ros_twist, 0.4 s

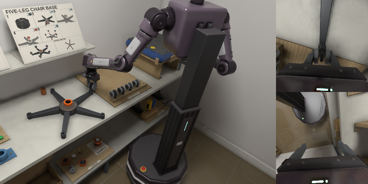R 239 -245 176, 0 0 -100, 96 26 0, 110. L 391 474 65, 2 -1 -100, 81 59 0, 46. Base. Camera -845 812 961, 70 -42 -58, -43 -89 13

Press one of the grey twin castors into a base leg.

right_twist: {linear: {x: -0.006, y: -0.006, z: 0.000}, angular: {x: 0.01, y: 0.00, z: 0.00}}
right_gripper: {position: 0.110}
left_twist: {linear: {x: -0.006, y: -0.005, z: -0.032}, angular: {x: 0.01, y: 0.00, z: 0.00}}
left_gripper: {position: 0.036}
cmd_vel: {linear: {x: 0.000, y: 0.000}, angular: {z: 0.000}}
